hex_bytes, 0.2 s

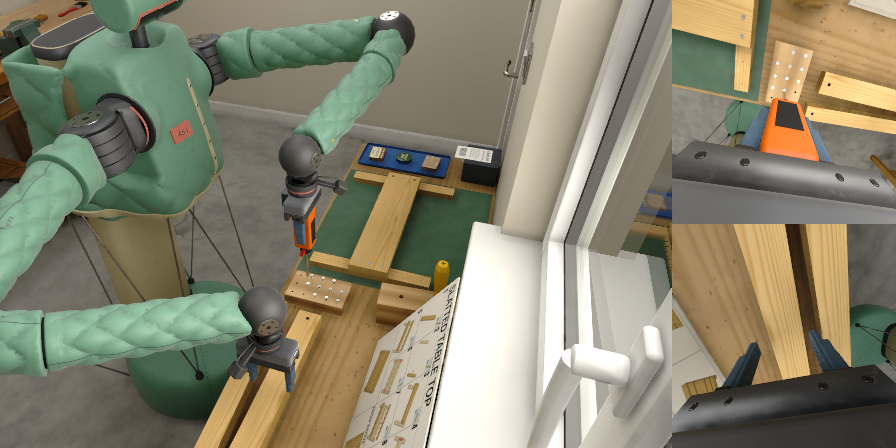R -130 928 626, 0 100 0, -95 0 32, 69. L -72 804 938, 2 100 0, -32 0 -95, 42. Base. Camera 1009, 0 64 77, 100 0 0

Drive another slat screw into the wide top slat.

8018057FE8008008005F17FB8037FD800800800B53800800800
